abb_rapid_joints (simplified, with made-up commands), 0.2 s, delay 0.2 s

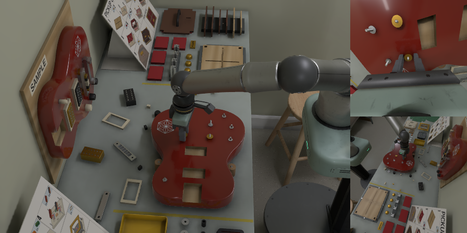R joints -55 56 -62 101 57 61 161, 552 118 73, 0 0 -100, 17 99 0, 27. Torso joints 506. Base. Camera 457 1173 1207, 8 -70 -70, -100 -10 -2
MoveAbsJ [-55.0,55.9,-62.1,101.4,57.1,60.7,161.0], v10, fine, tool0;
g_MoveTo 27.4;
Set_torso [506.2];
Set_base [0.0,0.0,0.0];

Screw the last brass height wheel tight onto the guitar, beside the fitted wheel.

MoveAbsJ [-50.9,50.6,-54.3,101.6,49.6,55.3,124.7], v200, fine, tool0;
